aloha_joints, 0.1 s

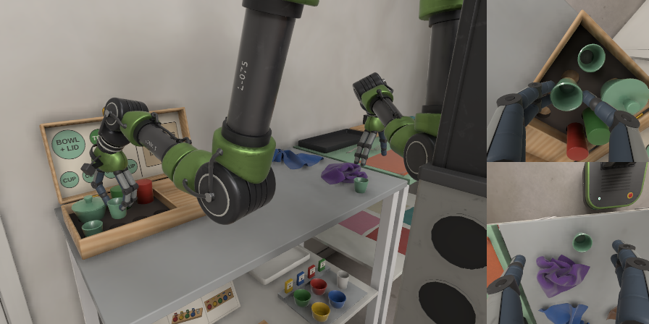R joints 33 -16 131 -32 -90 -130, 299 -431 973, 0 0 -100, 0 100 0, 126, tips 0 -75 146, 12 74 147, -12 74 147. L joints 9 7 102 -15 -72 -157, 556 326 946, 0 0 -100, 84 54 0, 38, tips 0 28 145, 12 -27 146, -12 -28 147. Torso joints 718. Base. Camera -204 505 1290, 75 -58 -32, -62 -79 -1
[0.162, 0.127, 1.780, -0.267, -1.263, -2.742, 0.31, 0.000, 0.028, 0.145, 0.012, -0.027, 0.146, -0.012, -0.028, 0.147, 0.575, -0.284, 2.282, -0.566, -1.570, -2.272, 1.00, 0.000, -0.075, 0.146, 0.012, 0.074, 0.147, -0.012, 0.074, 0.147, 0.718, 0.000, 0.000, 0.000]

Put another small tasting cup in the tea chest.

[0.168, 0.127, 1.733, -0.270, -1.209, -2.733, 0.19, 0.000, 0.019, 0.142, 0.012, -0.021, 0.145, -0.012, -0.020, 0.145, 0.576, -0.285, 2.282, -0.565, -1.569, -2.272, 1.00, 0.000, -0.075, 0.146, 0.012, 0.074, 0.147, -0.012, 0.074, 0.147, 0.718, 0.000, 0.000, 0.000]
